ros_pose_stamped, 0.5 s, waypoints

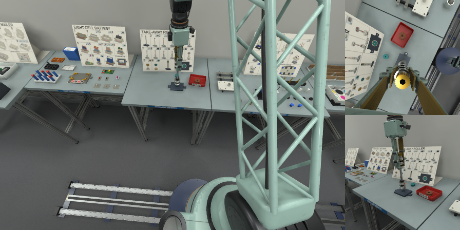R 806 237 205, 0 0 -100, -97 -26 0, 42. Camera 49 215 788, 53 4 -85, 8 -100 0
pose: {position: {x: 0.8057, y: 0.2366, z: 0.2052}, orientation: {x: 0.792, y: -0.610, z: -0.001, w: 0.001}}
gripper: {position: 0.0421}

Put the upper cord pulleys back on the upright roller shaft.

pose: {position: {x: 0.8056, y: 0.2366, z: 0.1626}, orientation: {x: 0.792, y: -0.610, z: -0.001, w: 0.002}}
gripper: {position: 0.0312}
